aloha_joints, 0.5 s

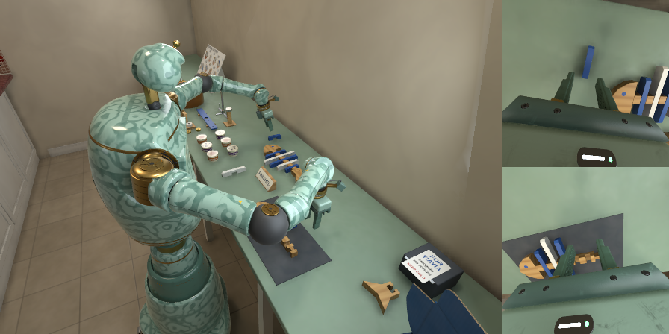R joints 89 39 -91 91 -127 102 6, 515 -207 108, 0 0 -100, 26 -97 0, 40. L joints 94 66 -106 70 -108 69 -5, 541 537 82, 25 5 -97, 15 -99 -1, 40. Torso joints 357. Base. Camera 212 -874 829, 13 81 -57, 98 -17 -3
[1.649, 1.151, -1.856, 1.228, -1.879, 1.202, -0.089, 0.37, 1.552, 0.686, -1.582, 1.594, -2.223, 1.784, 0.097, 0.37, 0.357, 0.000, 0.000, 0.000]

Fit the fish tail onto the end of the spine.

[1.544, 1.115, -1.843, 1.184, -1.847, 1.094, -0.052, 0.37, 1.552, 0.687, -1.582, 1.595, -2.223, 1.784, 0.097, 0.37, 0.357, 0.000, 0.000, 0.000]
